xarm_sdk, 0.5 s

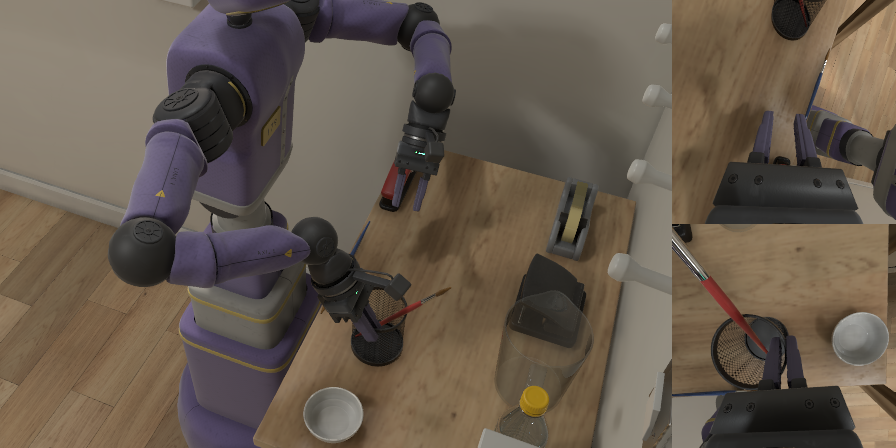R 355 -251 90, 50 0 -87, 0 -100 0, 6. L 328 -12 120, 2 -60 -80, -96 -22 15, 24. Camera 534 -847 984, -25 63 -73, 93 38 1
right.set_servo_cartesian([354.9, -251.0, 90.4, 179.7, -29.8, 0.4])
right.set_gripper_position(75)
left.set_servo_cartesian([327.7, -11.6, 119.5, 169.4, -35.5, -70.7])
left.set_gripper_position(295)

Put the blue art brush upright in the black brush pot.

right.set_servo_cartesian([355.1, -251.7, 90.5, 179.8, -29.8, 0.3])
right.set_gripper_position(62)
left.set_servo_cartesian([274.3, -63.6, 72.6, 177.7, -9.9, -85.7])
